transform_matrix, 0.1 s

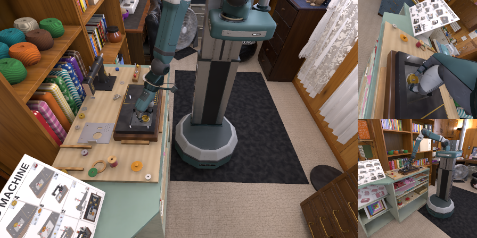R 491 -403 945, -4 -7 -100, 79 -62 1, 16, tips 14 24 124, 15 67 126, 6 45 63. Base. Camera 1076 -255 1606, -66 0 -75, -2 100 2
matrix: 0.615 0.787 -0.042 0.491 0.784 -0.616 -0.070 -0.403 -0.080 0.010 -0.997 0.945; gripper: 0.016; thumb: 0.014 0.024 0.124; index: 0.015 0.067 0.126; middle: 0.006 0.045 0.063
base: 0.000 0.000 0.000

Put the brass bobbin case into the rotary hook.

matrix: 0.615 0.787 -0.041 0.491 0.784 -0.616 -0.069 -0.403 -0.080 0.010 -0.997 0.945; gripper: 0.019; thumb: 0.014 0.021 0.124; index: 0.015 0.070 0.126
